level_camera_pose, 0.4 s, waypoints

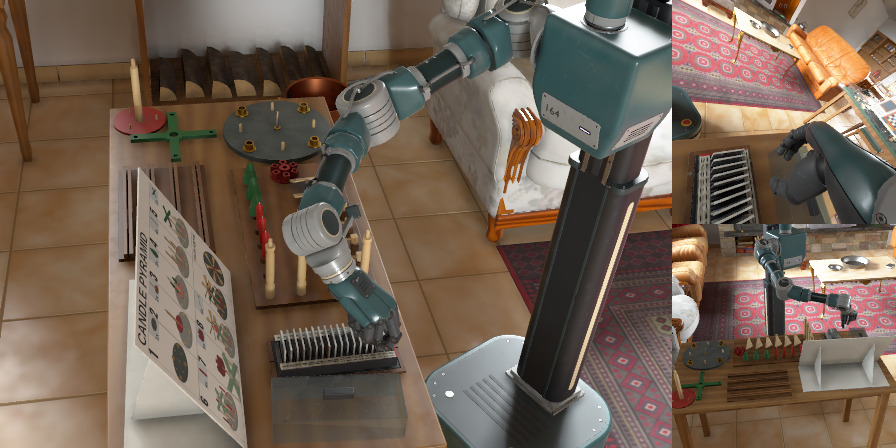R 110 1045 1000, 3 100 1, 87 -2 -50, 31, tips 15 24 124, 24 70 125, 7 70 125, -10 41 65, -21 39 59. Base. Camera 1155, 3 63 78, 100 -5 0
R528761500503600501587498450031t500500500i500500500m500500500r500500500l500500500 B500500500

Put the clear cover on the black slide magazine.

R520759487501600500548500412031r500499500
